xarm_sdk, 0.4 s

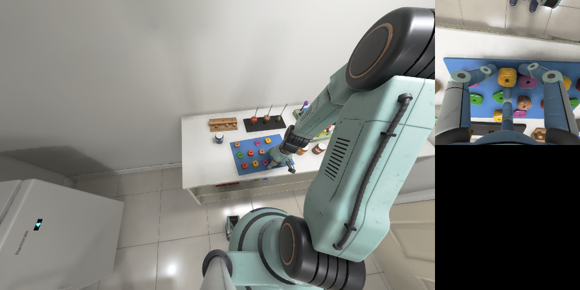R 332 -84 23, 0 0 -100, 27 96 0, 45, tips 0 -30 147, 27 15 147, -27 16 146. Base. Camera 35 211 731, 49 0 -87, 1 -100 0
arm.set_servo_cartesian([332.3, -83.5, 23.0, 179.9, 0.1, 164.2])
arm.set_gripper_position(272)
arm.move_thumb(0.0, -30.5, 146.5)
arm.move_index(26.8, 15.3, 146.7)
arm.move_middle(-26.7, 15.5, 146.1)
base.move(0.0, 0.0, 0.0)

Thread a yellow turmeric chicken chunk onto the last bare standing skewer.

arm.set_servo_cartesian([332.6, -83.6, 22.7, 179.9, 0.2, 164.2])
arm.set_gripper_position(184)
arm.move_thumb(0.0, -21.7, 146.5)
arm.move_index(19.5, 11.4, 146.8)
arm.move_middle(-21.5, 12.1, 147.1)
